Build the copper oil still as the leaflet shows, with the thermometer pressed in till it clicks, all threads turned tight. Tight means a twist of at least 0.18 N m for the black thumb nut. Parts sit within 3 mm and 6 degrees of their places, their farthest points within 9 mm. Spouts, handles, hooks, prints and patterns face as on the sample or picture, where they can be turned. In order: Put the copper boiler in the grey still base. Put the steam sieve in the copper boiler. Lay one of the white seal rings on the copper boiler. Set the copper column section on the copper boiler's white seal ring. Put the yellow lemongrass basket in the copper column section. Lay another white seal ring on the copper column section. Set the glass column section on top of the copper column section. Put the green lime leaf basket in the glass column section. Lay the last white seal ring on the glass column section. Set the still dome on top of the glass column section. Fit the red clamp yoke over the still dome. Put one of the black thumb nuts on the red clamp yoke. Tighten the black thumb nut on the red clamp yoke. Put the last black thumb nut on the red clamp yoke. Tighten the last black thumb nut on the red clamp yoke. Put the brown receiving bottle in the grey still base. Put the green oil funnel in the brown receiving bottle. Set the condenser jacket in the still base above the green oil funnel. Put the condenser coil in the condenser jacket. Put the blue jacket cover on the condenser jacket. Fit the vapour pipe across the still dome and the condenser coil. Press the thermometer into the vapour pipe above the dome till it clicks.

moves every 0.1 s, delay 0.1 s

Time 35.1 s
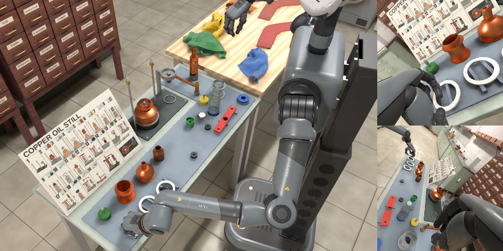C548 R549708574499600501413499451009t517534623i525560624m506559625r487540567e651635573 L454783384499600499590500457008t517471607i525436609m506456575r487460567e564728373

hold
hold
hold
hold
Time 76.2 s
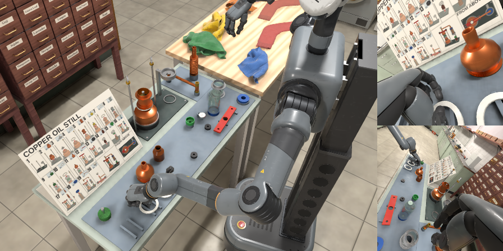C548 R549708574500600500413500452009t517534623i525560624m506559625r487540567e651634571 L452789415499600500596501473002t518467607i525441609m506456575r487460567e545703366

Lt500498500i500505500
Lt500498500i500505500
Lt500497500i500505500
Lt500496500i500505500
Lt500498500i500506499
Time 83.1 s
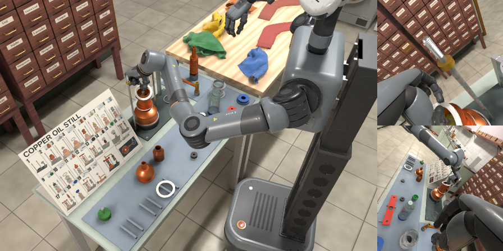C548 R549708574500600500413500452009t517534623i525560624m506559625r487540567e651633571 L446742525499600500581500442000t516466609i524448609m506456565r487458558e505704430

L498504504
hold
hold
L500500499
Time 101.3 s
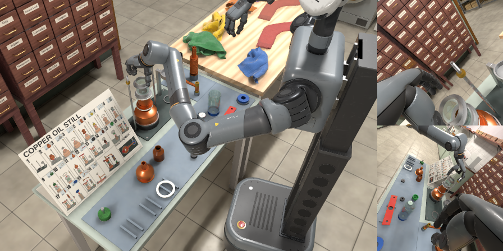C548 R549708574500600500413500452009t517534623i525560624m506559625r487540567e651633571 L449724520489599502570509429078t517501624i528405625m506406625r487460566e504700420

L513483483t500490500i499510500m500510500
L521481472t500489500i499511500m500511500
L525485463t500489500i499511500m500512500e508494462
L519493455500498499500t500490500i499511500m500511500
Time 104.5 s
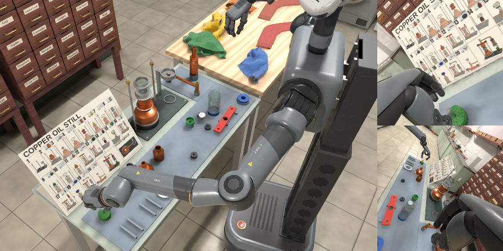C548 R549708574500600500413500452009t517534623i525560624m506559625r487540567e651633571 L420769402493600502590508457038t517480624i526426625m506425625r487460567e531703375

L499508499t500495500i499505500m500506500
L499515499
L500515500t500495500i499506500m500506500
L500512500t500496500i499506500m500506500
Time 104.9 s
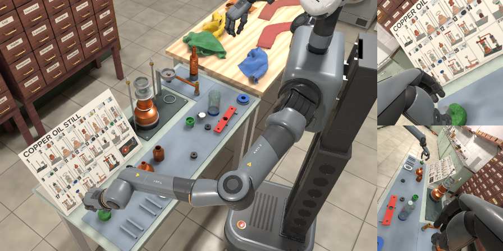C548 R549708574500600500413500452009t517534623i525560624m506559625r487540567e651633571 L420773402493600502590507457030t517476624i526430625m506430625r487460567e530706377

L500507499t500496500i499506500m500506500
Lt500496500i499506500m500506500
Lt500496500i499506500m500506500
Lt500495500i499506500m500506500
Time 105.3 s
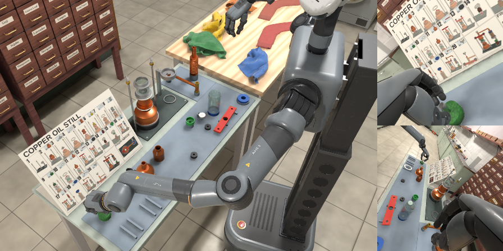C548 R549708574500600500413500452009t517534623i525560624m506559625r487540567e651633571 L420776402493600502590507457018t517472624i525437625m506437625r487460567e530706377

L500500500t500495500i499506500m500506500
Lt500495500i499506500m500506500
Lt500495500i499507500m500506500
Lt500498499i500503499m500501499
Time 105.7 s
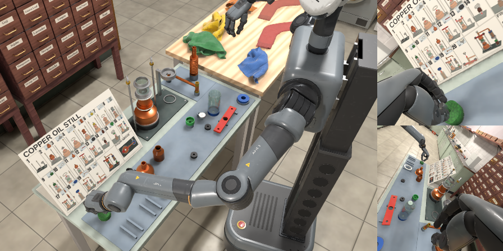C548 R549708574500600500413500452009t517534623i525560624m506559625r487540567e651633571 L420776402493600502590507457008t517468624i524442625m506444625r487460567e530706377

Lt501494498i500504498m500501498r500500498
Lt501490497i500505497m500502498r500500497
Lt501489496i500506497m500503498
Lt502489497i499507497m500504499r500500497
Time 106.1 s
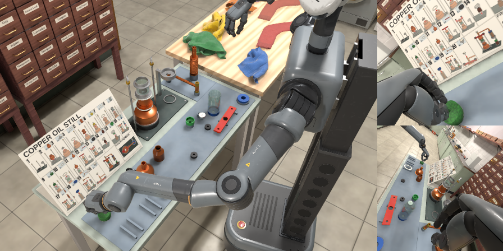C548 R549708574500600500413500452009t517534623i525560624m506559625r487540567e651633571 L420776402493600502590507457004t516466623i524443625m506447623r487460565e530707377

L501492501i499508497r500500497e499493496
L501479501t502491498r500500497
L504468508i499509497m500501499r500500497
L510463521500501500500
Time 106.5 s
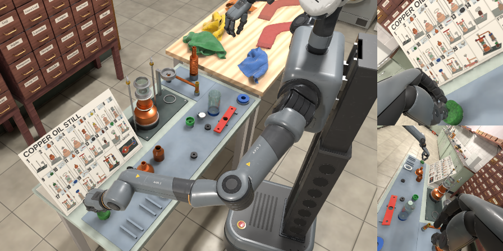C548 R549708574500600500413500452009t517534623i525560624m506559625r487540567e651633571 L420770402493600502590508457002t516465623i524443625m506449623r487460562e531702374

L514465532500502500500t503491497r500500497
L515469539500502500500
L516472542500502500500
L516473543500503499500m500501500r500499498
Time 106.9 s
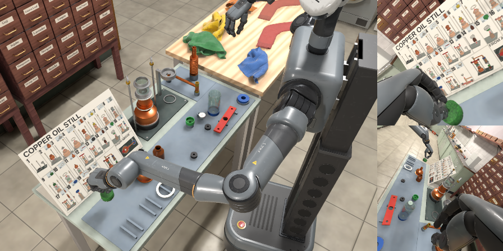C548 R549708574500600500413500452009t517534623i525560624m506559625r487540567e651633571 L426755417492600502589508455002t516465623i524443625m506449623r487460558e533696370

L516474543
L516474543501502500500
L516473543501503500500r500498499
L516474543
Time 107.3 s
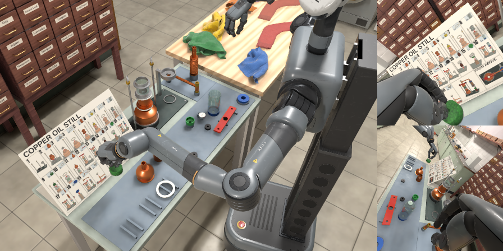C548 R549708574500600500413500452009t517534623i525560624m506559625r487540567e651633571 L433744436493600503587508452002t516465623i524443625m506449623r487459557e532695371

L515474544500502500500
L515474543500502500500
L515474543500503500500e485499513
L515475543
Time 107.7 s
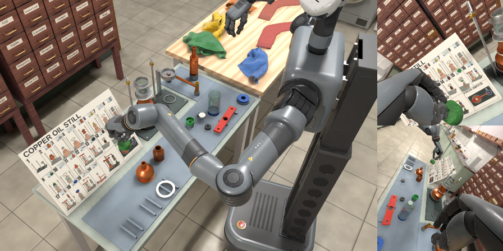C548 R549708574500600500413500452009t517534623i525560624m506559625r487540567e651633571 L439734453493600503586508449002t516465623i524443625m506449623r486457556e527695375

L515475543500502500500
L515475544501503499500
L514475544
L514476545500502500500
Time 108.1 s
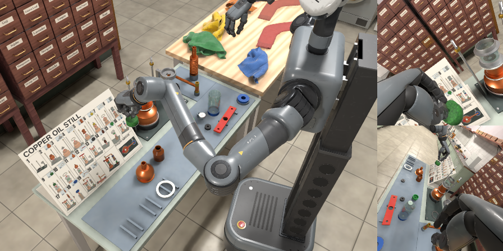C548 R549708574500600500413500452009t517534623i525560624m506559625r487540567e651634571 L447721475493600504584508446002t516465623i524443625m506449623r486457556e517696387

L513477545500503501500
L512478546500503500500
L509479547
L505482548500502500500
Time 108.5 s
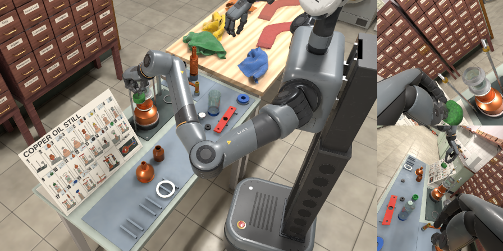C548 R549708574500600500413500452009t517534623i525560624m506559625r487540567e651633571 L451712493493600504582508443002t516465623i524443625m506449623r486457556e510696398

L500489550e485492542
L494497549t504491498
L492506538
L495515521
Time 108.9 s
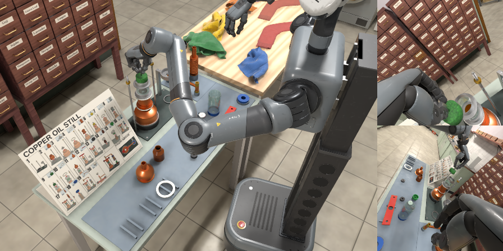C548 R549708574500600500413500452009t517534623i525560624m506559625r487540567e651633571 L451707514494600503581507442002t517465623i524443625m506449623r486457556e502692417

L497515507
L499508501
hold
L500501500
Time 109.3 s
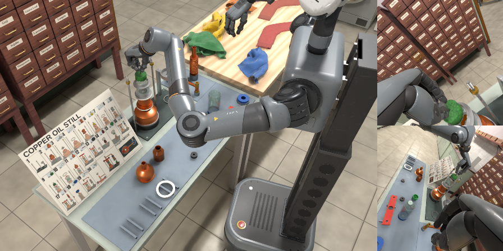C548 R549708574500600500413500452009t517534623i525560624m506559625r487540567e651634571 L450713520493600504581508442003t518465623i524443625m506449623r486457556e502694423

hold
hold
hold
hold
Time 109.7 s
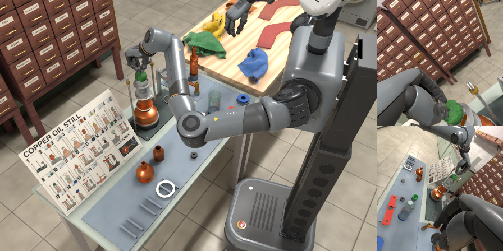C548 R549708574500600500413500452009t517534623i525560624m506559625r487540567e651634571 L450713520493600504581508442003t518465623i524443625m506449623r486457556e502695422

L500506499
L501513499499500500500
L501517499
L500517500
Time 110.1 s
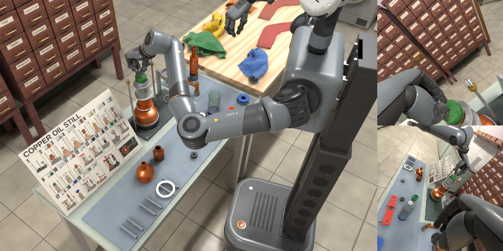C548 R549708574500600500413500452009t517534623i525560624m506559625r487540567e651634571 L450717520493600503581507442003t518465624i524443625m506449623r486457556e503697422

L500518500
L500518499
L500516499
L500514500t501491497i499510497
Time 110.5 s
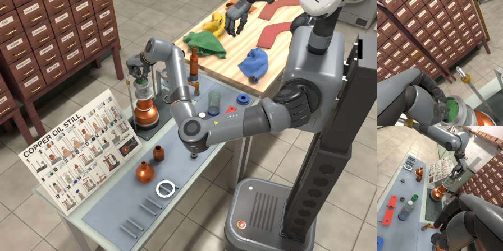C548 R549708574500600500413500452009t517534623i525560624m506559625r487540567e651634571 L449725520493600503581507442003t518465624i524443625m506449623r486457556e504700421

L500508500
L500503500
hold
hold
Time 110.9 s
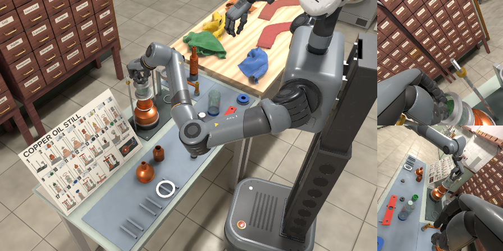C548 R549708574500600500413500452009t517534623i525560624m506559625r487540567e651634571 L449728520493600503581507442002t517465623i524443625m506449623r486457556e504701421

hold
Lt502495499i500505499
Lt500499500i500501500
Lt500501500i500499500m500499500
Lt500502500i500498500m500498500
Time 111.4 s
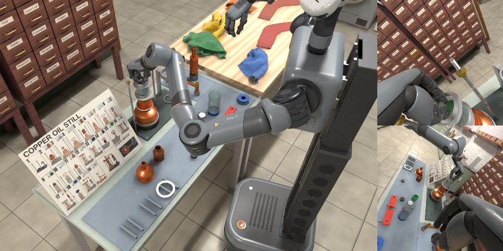C548 R549708574500600500413500452009t517534623i525560624m506559625r487540567e651634571 L449728520493600503581507442004t517466624i524443626m506449623r486457556e504701421

Li500498499m500497500
Lt500503499i500498499m500496500
hold
Lt500503500
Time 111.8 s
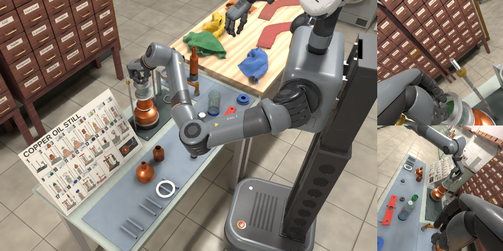C548 R549708574500600500413500452009t517534623i525560624m506559625r487540567e651634571 L449728520493600503581507442007t517468623i525441625m506447623r486457556e504701421

L500497500
L500491500
L500487499
L500486500t500500501i500499500m500499500r500500501
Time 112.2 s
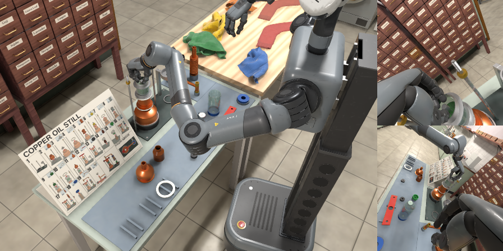C548 R549708574500600500413500452009t517534623i525560624m506559625r487540567e651634571 L449726520493600503581507442011t517470623i525440625m506445623r486457556e504701421

L500490500t500498500m500496501r500501505
Lt500497500m500495501e498494500
Lr500501505
Lt500498500m500498501r500501505
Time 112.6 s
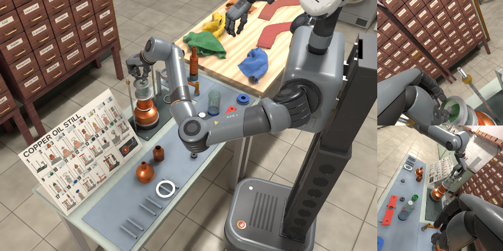C548 R549708574500600500413500452009t517534623i525560624m506559625r487540567e651634571 L449722520493600503581507442012t517469624i525439625m506441624r487458561e503698421

Lr500501505
Lr500501504
hold
Lt500505501i501494501m500503498
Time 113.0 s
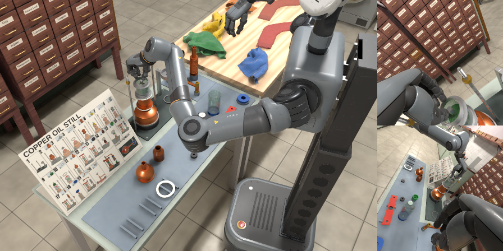C548 R549708574500600500413500452009t517534623i525560624m506559625r487540567e651634571 L449722520493600503581507442012t517467624i525439625m506440624r487460566e503698421

Lt500518503i502479503m500513486
Lt500534501i503465501m500517468
Lt500539498i503464498m500511459
Lt500530496i502476496m500503467
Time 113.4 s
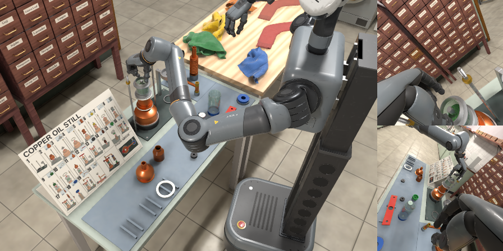C548 R549708574500600500413500452009t517534623i525560624m506559625r487540567e651634571 L449722520493600503581507442040t517490626i527412628m506455602r487460566e503698421

Lm500499482
Lm500500493
hold
Li500499500
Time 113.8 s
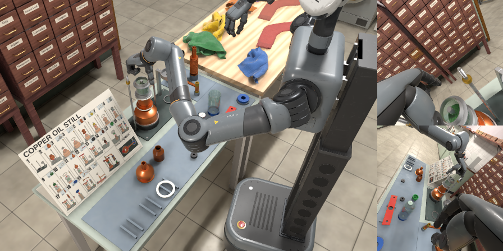C548 R549708574500600500413500452009t517534623i525560624m506559625r487540567e651634571 L449722520493600503581507442070t516513622i529395624m506456576r487460566e503698421

L501499500t500493502i500501501
L504491496500501500500t500486502i499507501
L508482491500503500500t500483499i499511501
L516488479500507499500t501486495i499513499
L524502466499511499500t501489489i499512495
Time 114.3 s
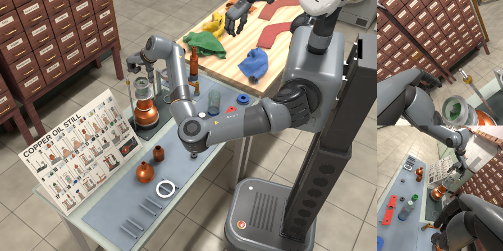C548 R549708574500600500413500452009t517534623i525560624m506559625r487540567e651634571 L452717517493600503579507439051t517498623i528404625m506456575r487460566e504697416

L524516458499513499500t500488486i499512489
L518524456500514499500t500489489i499512485
L513530457499514499500t500489494i500510489
L511533459499513498500t500491498i499510494
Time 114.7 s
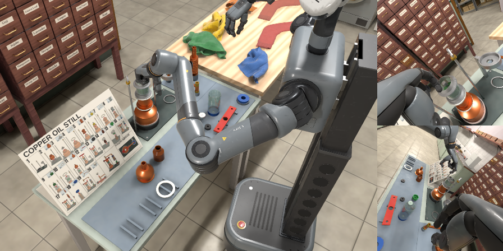C548 R549708574500600500413500451009t517534623i525560624m506559625r487540567e651634571 L461723501494600503568506427030t517485610i527420615m506456575r487460566e510700399

L510533460499513498500t500490500i499510499
L509533459499513499500t500495500i500506500
L508533459499513499500t500500499i500501499m500500499e524488468
L508533459499513499500t500504500i500503500
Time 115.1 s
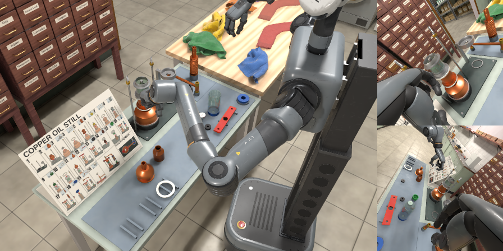C548 R549708574500600500413500452009t517534623i525560624m506559625r487540567e651634571 L466740481496600502549504413014t517474608i526431609m506456575r487460566e524698379

L508532459499513499500t500501500i500505500
L508532459499513499500t500498500i500504500
L508532459499514500500t500496500i500503500
L508531459499514500500t500499500
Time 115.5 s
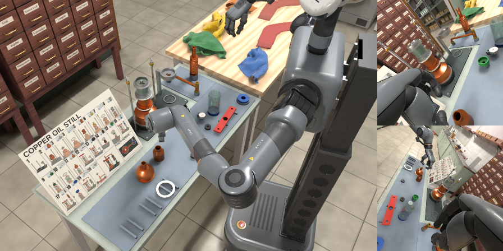C548 R549708574500600500413500452009t517534623i525560624m506559625r487540567e651634571 L469753465498600502533502406013t517476608i526435609m506456575r487460566e531693371

L509531459498513499500t500498499i500503499m500500499r500500499
L509532460498513499500t500498500i500500501m500500501r500500501
L508535462499510500500t500499499i500501499m500501500r500501500
L508537466499506500500t500499500i500499500m500500501r500500501
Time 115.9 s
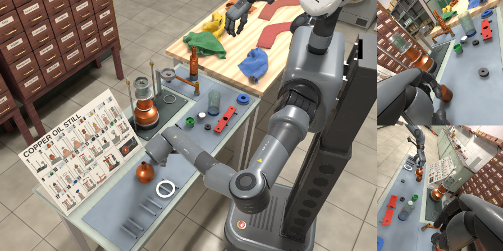C548 R549708574500600500413500452009t517534623i525560624m506559625r487540567e651634571 L473767447499600500513500401009t517473607i525437608m506456574r487460566e537691367

L505533478i500499500
L502526492500501500500
L500517498
L500507500
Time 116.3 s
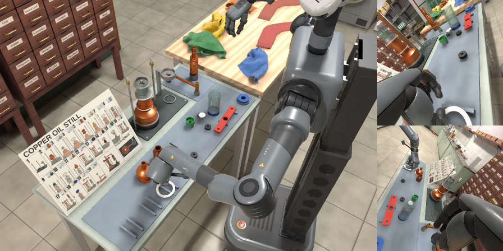C548 R549708574500600500413500452009t517534623i525560624m506559625r487540567e651633571 L476781437499600500507500400009t518472607i526436609m506456575r487460567e540696366

L500501501
hold
hold
hold
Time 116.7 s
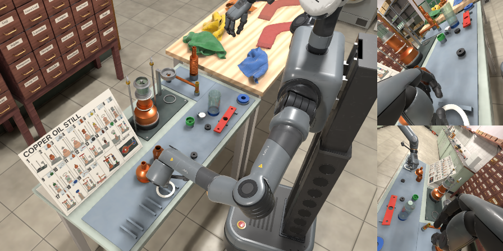C548 R549708574500600500413500452009t517534623i525560624m506559625r487540567e651633571 L476783437499600500507500400009t518472607i526436609m506456575r487460567e540697366

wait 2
L500504500
L501508501
L501509501
L500509500
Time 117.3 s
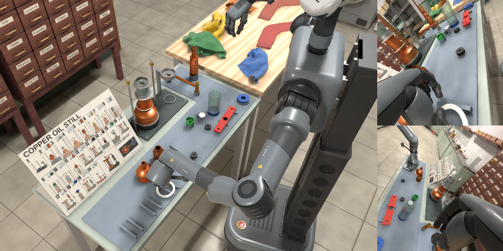C548 R549708574500600500413500452009t517534623i525560624m506559625r487540567e651633571 L476785437499600500507500400009t518472607i526436609m506456575r487460567e540699367

L500509500
L500509500
L500505500
hold
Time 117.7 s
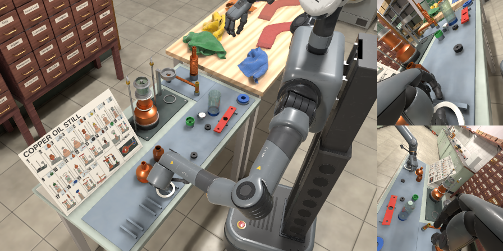C548 R549708574500600500413500452009t517534623i525560624m506559625r487540567e651633571 L476789437499600500507500400009t518472607i526436609m506456575r487460567e540701368

hold
L500500500t500498500i500503500
Lt500496500i500505500
Lt500496500
Li500501500
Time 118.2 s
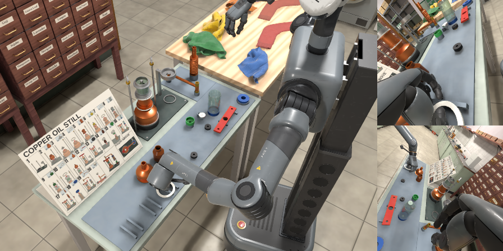C548 R549708574500600500413500452009t517534623i525560624m506559625r487540567e651633571 L476789437499600500507500400005t518469607i525438609m506456575r487460567e540701368

Lt500498500
Lt500498500i500499499
Lt500497500
Lt500497500
Lt500497500
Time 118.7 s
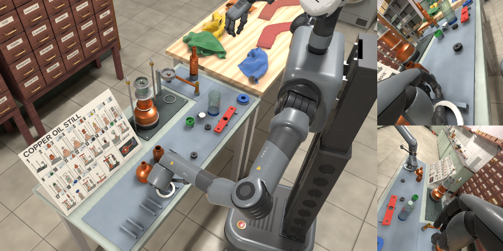C548 R549708574500600500413500452009t517534623i525560624m506559625r487540567e651633571 L476789437499600500507500400003t518466607i525438609m506456575r487460567e540701368

Lt500497500
hold
Lt500497500
hold
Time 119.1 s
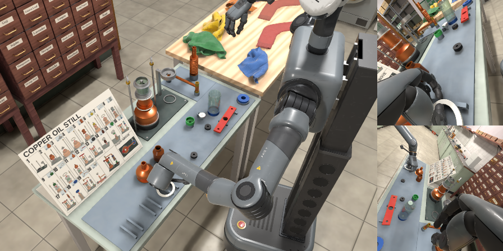C548 R549708574500600500413500452009t517534623i525560624m506559625r487540567e651633571 L476789437499600500507500400000t518462607i525438609m506456575r487460567e540701368

Lt500497500
hold
Lt500497500
hold
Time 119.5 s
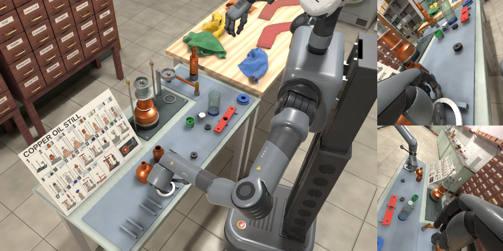C548 R549708574500600500413500452009t517534623i525560624m506559625r487540567e651633571 L476789437499600500507500400000t518460608i525438609m506456575r487460567e540701368

Lt500501500
Lt500499498i500504499m500500498r500500498
Lm500500497r500500497
Lt500499499i500503499
Li500502499m500500497r500500497
Lm500500497r500500497
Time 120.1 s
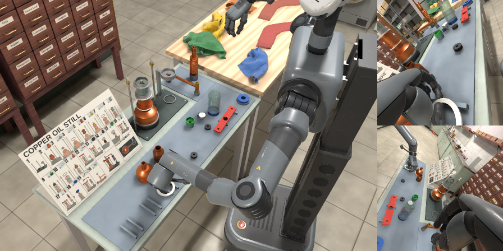C548 R549708574500600500413500452009t517534623i525560624m506559625r487540567e651633571 L476789437499600500507500400000t517460607i525439609m506456572r487460564e540701368

Lm500500497
Lr500499498
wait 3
L499500499
hold
hold
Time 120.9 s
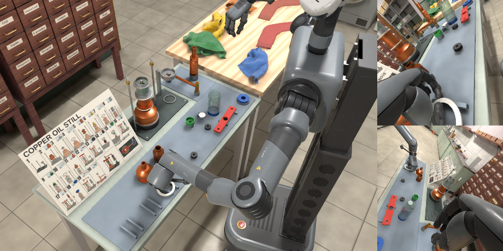C548 R549708574500600500413500452009t517534623i525560624m506559625r487540567e651633571 L476789437499600500507500400000t517460607i525438609m506456569r487459561e540701368

L499497499t501498499i500503499m500500499
L499492499m500500498r500500499
L499485499t501498499i500504498r500500498
L500480500t500498499m500500498r500499498
L501476501m500500498e499482496
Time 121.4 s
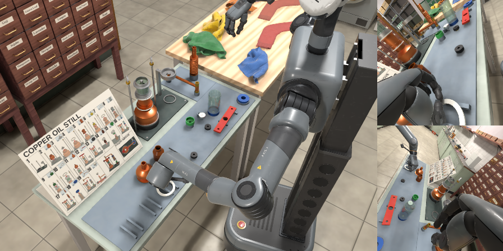C548 R549708574500600500413500452009t517534623i525560624m506559625r487540567e651633571 L475784437499600500507500400000t518458606i525441608m506456567r487459560e540698367

L500478500t500500502i500503502m500500508r500501508
L500489500t500500502
Li500503501
Li500505500r500500502
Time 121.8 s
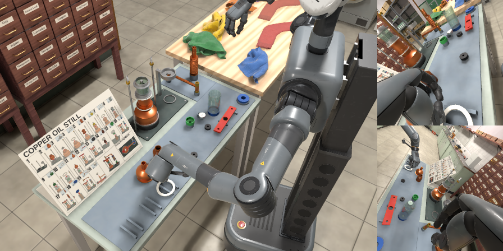C548 R549708574500600500413500452009t517534623i525560624m506559625r487540567e651633571 L475777437498600500507500400000t518458607i525444609m506456574r487460566e540693366

L500500500t500504500i500501500
L501500498500495500500t500510501i501495500
L503500496500488500500t500514501i501488500
L503500496500484500500t500517501i502484500
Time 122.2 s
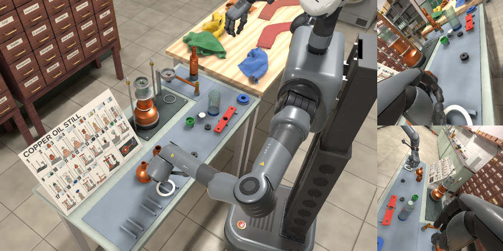C548 R549708574500600500413500452009t517534623i525560624m506559625r487540567e651633571 L476778437499600500510500401000t518461608i525445609m506456575r487459567e541692365

L503500496500483500500t500518500i502483500
L503501496500482500500t500519504i502482505
L503501496500482500500t499518511i501482513
L503500496500483500500t499518514i501485514
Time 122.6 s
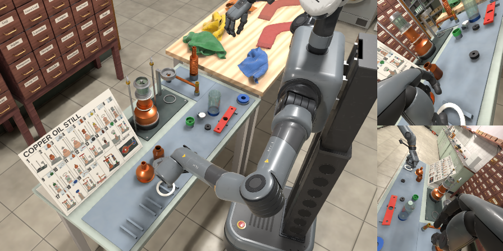C548 R549708574500600500413500452009t517534623i525560624m506559625r487540567e651633571 L477778435499600499539500408030t517485611i527421613m506456575r487459567e545685362

L503500496500483500500t500515510i501489509
L504501497500482500500i500492504
L503501497500482500500
L503501497500483500500
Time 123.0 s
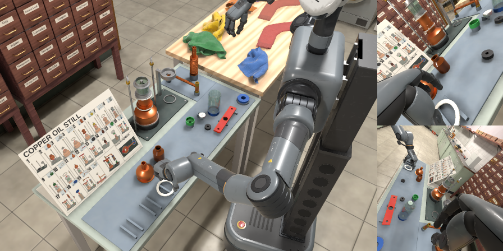C548 R549708574500600500413500452009t517534623i525560624m506559625r487540567e651633571 L478778433499600499559500419054t517502623i528407625m506456575r487459567e548685361

L503501496500483501500
L503501496500482501500
L503501496500482500500
L502501496500483500500
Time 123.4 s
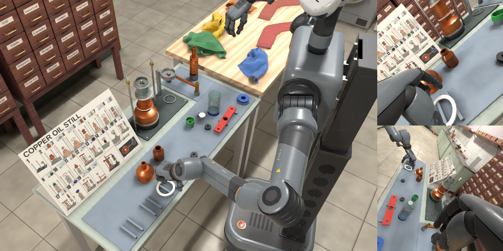C548 R549708574500600500413500452009t517534623i525560624m506559625r487540567e651633571 L480778432499600499578500438056t517503623i528404625m506456575r487459567e557694359

L502501496500483500500
L502502496500482500500
L503502496500482500500
L503501497500483500500
